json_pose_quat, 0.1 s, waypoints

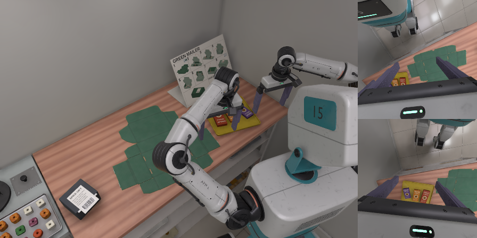R 421 -127 287, 0 0 -100, 0 100 0, 128. L 331 171 337, 0 0 -100, 0 100 0, 128. Base. Camera -217 521 1108, 63 -22 -74, -34 -94 0
{"right": {"position": [0.421, -0.127, 0.287], "rotation": [0.001, 0.000, -1.000, 0.000], "gripper": 0.128}, "left": {"position": [0.331, 0.171, 0.337], "rotation": [0.000, 0.000, -1.000, 0.002], "gripper": 0.128}, "base": [0.000, 0.000, 0.000]}

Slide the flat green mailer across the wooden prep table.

{"right": {"rotation": [0.000, 0.000, -1.000, 0.000]}, "left": {"position": [0.331, 0.170, 0.337], "rotation": [0.000, 0.000, -1.000, 0.001]}, "base": [0.014, 0.002, 0.164]}
